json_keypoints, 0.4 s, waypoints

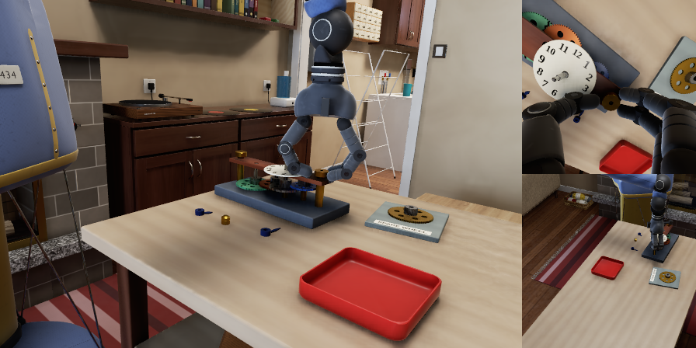R 839 -83 83, 0 0 -100, 100 1 0, 27, tips 0 -26 159, 15 24 160, -15 24 160. Camera 845 -823 278, -15 95 -26, 98 17 4
{"arm": {"points": [839.3, -82.9, 202.7, 815.9, -82.9, 82.7, 863.0, -82.3, 82.7], "thumb": [0.0, -25.6, 158.8], "index": [15.2, 24.1, 159.8], "middle": [-15.2, 23.9, 160.4]}}

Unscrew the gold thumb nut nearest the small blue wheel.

{"arm": {"points": [841.4, -79.3, 204.0, 821.9, -79.4, 83.9, 861.3, -78.8, 84.0], "thumb": [0.0, -24.8, 159.1], "index": [15.2, 14.4, 160.1], "middle": [-15.2, 19.0, 160.4]}}
